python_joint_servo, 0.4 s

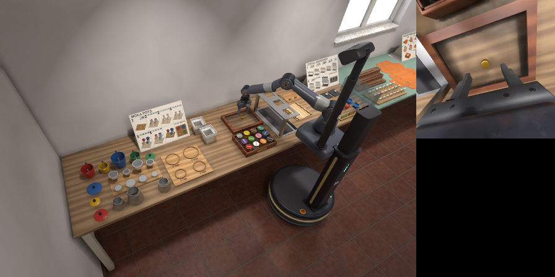R joints -35 74 42 0 64 37, 583 360 114, 1 0 -100, 3 100 0, 69. Torso joints 589. Base. Camera -749 1422 1510, 61 -34 -72, -47 -88 1
arm.servo_j([-0.603, 1.297, 0.726, -0.002, 1.111, 0.638])
arm.gripper.move(0.069)
torso.move(0.589)
base.move(0.000, 0.000, 0.000)

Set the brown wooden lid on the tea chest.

arm.servo_j([-0.603, 1.358, 0.708, -0.003, 1.070, 0.638])
arm.gripper.move(0.052)
